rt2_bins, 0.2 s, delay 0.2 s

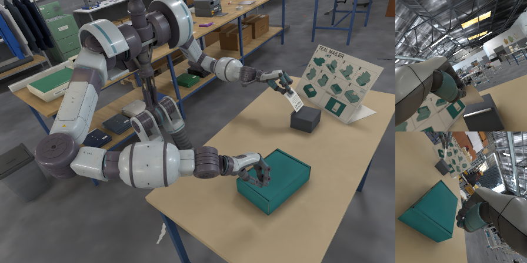R 711 -137 952, 41 18 -89, 18 95 27, 0, tips 21 51 153, 31 65 155, 6 63 154. L 529 437 976, 77 2 -64, -63 -15 -76, 0, tips 22 -47 153, 25 -63 154, 9 -55 82. Base. Camera 1049 -662 1673, -61 52 -60, 73 67 -17

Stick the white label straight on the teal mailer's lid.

0 128 128 128 128 128 128 255 128 128 128 128 128 128 128 128 128 139 92 128 128 128 124 255 128 127 128 128 128 128 128 128 128 128 128 128
